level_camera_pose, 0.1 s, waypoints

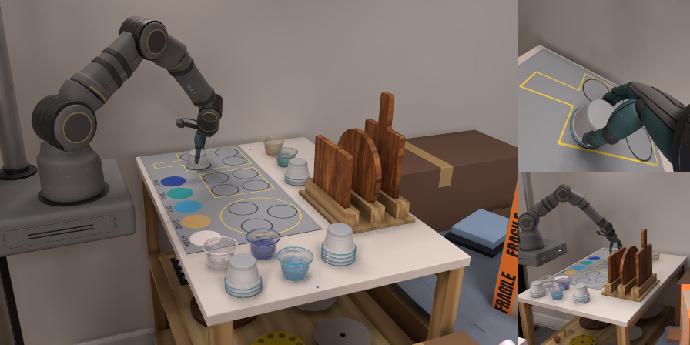R -183 581 1529, -20 98 -1, -4 0 100, 54, tips 13 4 105, 20 71 105, 5 71 105. Base. Camera 616, 0 38 92, 100 0 0
R454645632480598499496500600054t500500500i500500500m500500500 B500500500

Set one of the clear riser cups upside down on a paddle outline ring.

R454642632480598500497500600064t500494500i500508500m500507500 B501501500
